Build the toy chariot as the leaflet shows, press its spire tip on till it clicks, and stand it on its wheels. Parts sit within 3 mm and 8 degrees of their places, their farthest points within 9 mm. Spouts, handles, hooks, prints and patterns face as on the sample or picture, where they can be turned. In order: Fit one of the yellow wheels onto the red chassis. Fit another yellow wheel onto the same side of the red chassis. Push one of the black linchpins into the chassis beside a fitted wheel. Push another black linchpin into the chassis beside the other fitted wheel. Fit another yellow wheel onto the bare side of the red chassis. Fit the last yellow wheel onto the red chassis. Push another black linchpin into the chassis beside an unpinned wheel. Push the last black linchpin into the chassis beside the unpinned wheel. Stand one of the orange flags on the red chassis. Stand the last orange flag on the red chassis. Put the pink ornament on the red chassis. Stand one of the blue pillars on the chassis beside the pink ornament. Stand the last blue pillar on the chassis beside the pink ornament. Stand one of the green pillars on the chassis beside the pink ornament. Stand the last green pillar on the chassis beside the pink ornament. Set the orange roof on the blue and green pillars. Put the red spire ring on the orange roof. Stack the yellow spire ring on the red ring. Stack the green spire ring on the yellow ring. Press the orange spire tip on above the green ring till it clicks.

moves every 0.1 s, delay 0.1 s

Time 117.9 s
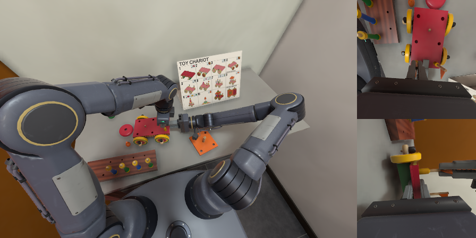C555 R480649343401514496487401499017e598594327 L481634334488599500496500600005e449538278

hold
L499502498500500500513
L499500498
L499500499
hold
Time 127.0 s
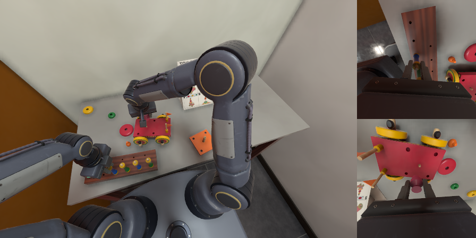C555 R459639347492596526404500471033e522538304 L428644287500600500506500600019e417533230

R498508488
R500505496500499500500
hold
hold
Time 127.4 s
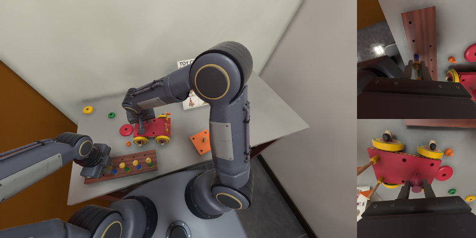C555 R458642343492597525405500470033e519538302 L428644287500600500506500600019e417533230

R501499499
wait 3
R501500499
R501502498
R501504498
R501504498
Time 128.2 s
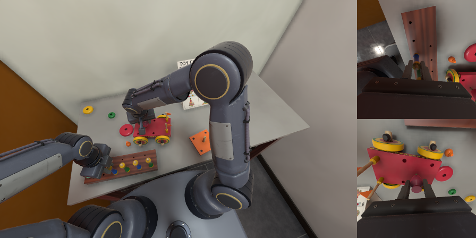C555 R458642343492596525405500470033e519538302 L428644287500600500506500600019e417533230

R501504499
R501504499
R501504499
R501504499
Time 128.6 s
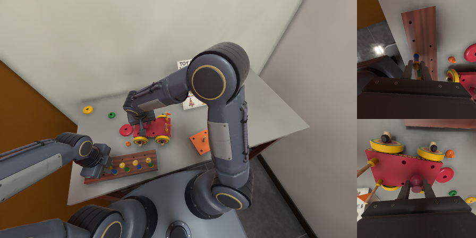C555 R458644343492596525405500470033e518538302 L428644287500600500506500600019e417533230

R501506499
R502507499
R502508499
R502508499
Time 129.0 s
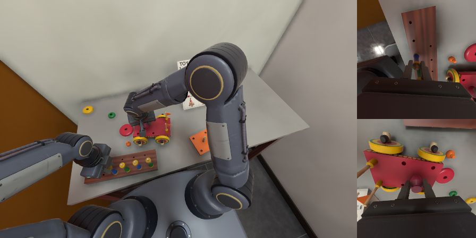C555 R458646343491596525405500470033e517539303 L428644287500600500506500600019e417533230

R502507499
hold
hold
R501503499499500500514
R501500499 L501499500
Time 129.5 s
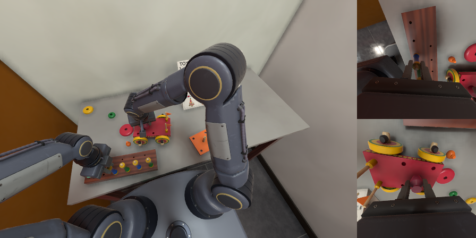C555 R457646343492596526405500470033e517539303 L428644287500600500506500600019e417533230

R501499499 L501495500
L501490499
L501482499
R501498499 L502475502
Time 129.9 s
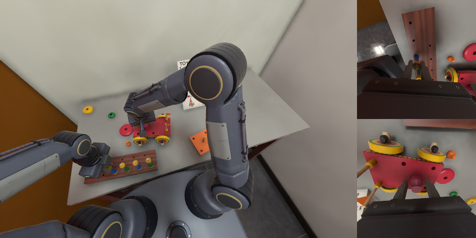C555 R458646342492597525405500470047e517539303 L428641287500600500506500600019e417533228

R501494499 L505469510500499500500
R501489500 L507465521
R504481500 L511466534500498500500
R509473500 L515470544500498500500
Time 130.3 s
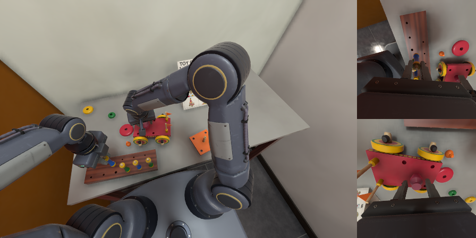C555 R458643343492597525405500470047e519538303 L430627294500600501505499600019e416534224

R521471500 L517476552500498500500
R534474500499500500500 L518482557500497500500e517493553
R549483500498500499500 L520491559500497500500e522497557
R558491500497500499500 L520500558501497500500
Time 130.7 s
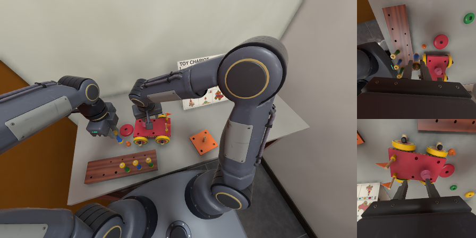C555 R468632343491597524405499469047e531534298 L437618317500600499501501600019e421531243

R564495500497500499500 L518509559501497500500
R565496500498501499500 L517516557501497500500
R564496500498501499500 L514522547
R565496499497500498500 L511523536501498500500
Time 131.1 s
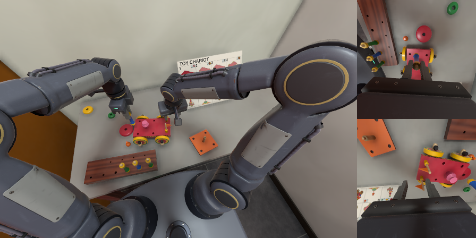C555 R496629343492598520405499470047e551531291 L445623342500600499497501600019e430534268

R564496499497500498500 L506518522
R563496500498500499500 L502513511
R564496500498500499500 L501507504
R564496500498500498500
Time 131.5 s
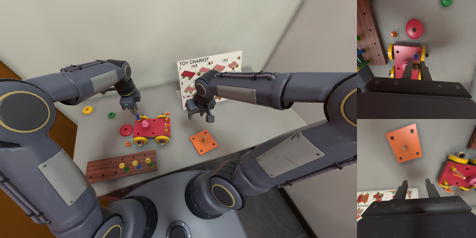C555 R523628343493598517405499470047e567532279 L447630351500600500496500600019e434539280

R560496500497500498500
R552497501
R539497500499500499500
R527498500499500499500
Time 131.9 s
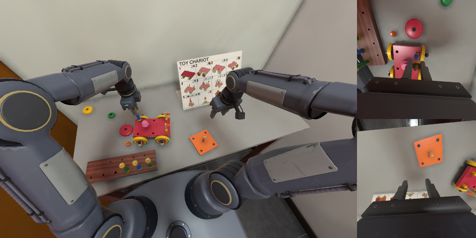C555 R548627343494599514405499470047e573534269 L448630351500600500496500600019e434540281

R514499500
hold
R500499499
hold
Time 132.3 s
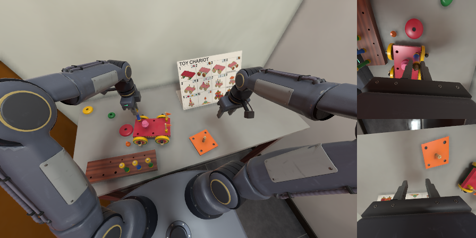C555 R553626343495599513405499469047e573534267 L448630351500600500496500600019e434540281

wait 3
R499499499 L499499499
R498499499
L499500498
L499500498
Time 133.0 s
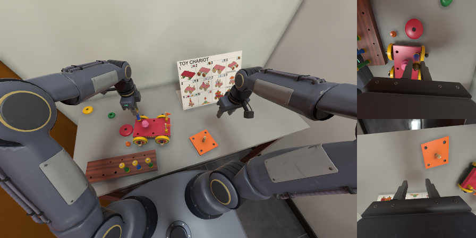C555 R553626343495599513405499470047e573534267 L447630351500600500496500600019e434540281

hold
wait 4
L499500500
L499501501501500500500
L498503500
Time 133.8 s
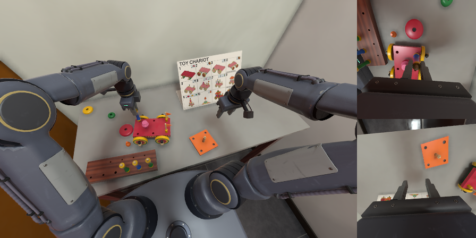C555 R552626343495599513405499470047e573534268 L447630351500600500496500600019e434540281

L499504499
L499504499
L500505499
L500505499
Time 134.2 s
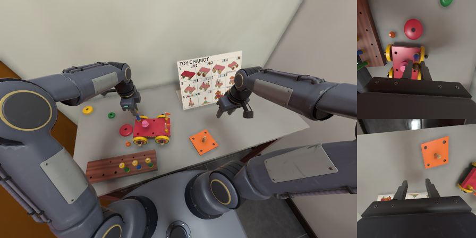C555 R552626343495599513405499470047e573534267 L447632351500600501496499600019e434540281

L500505499
L499506499
L499507499
L499508499
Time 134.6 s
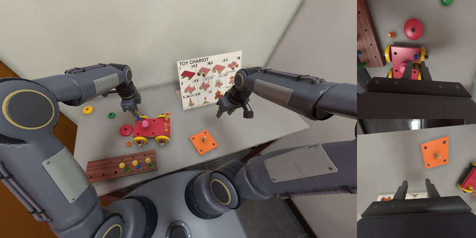C555 R552626343495599513405499470047e573534268 L447634352500600500496500600019e434540282

L500508499
L500507499
hold
hold
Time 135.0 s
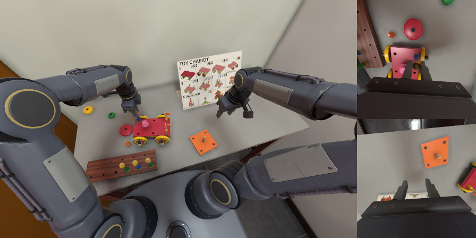C555 R552626344495599513405499470047e573534268 L447635352500600501496499600019e434541283

L500503499500500500514
L500500499
L499499499
hold
hold
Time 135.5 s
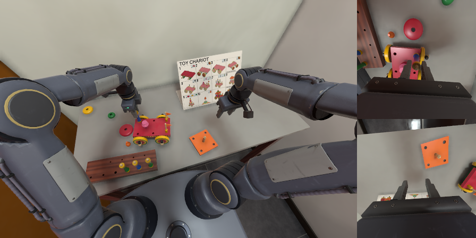C555 R552626343495599513405499470047e573534268 L447635352500600500496500600033e434541282

L500498498
L500494499
L500489498
L500482495
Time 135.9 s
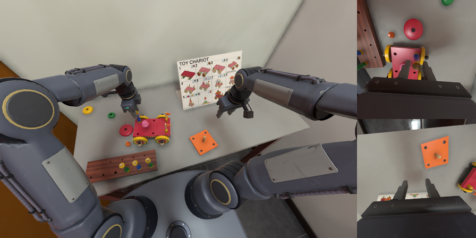C555 R552626343495599513405499470047e573534267 L447634351500600501496499600033e434540282

L501476491500500500505
L503477480500501500500
L504483467500502500500
L505494453500502500500
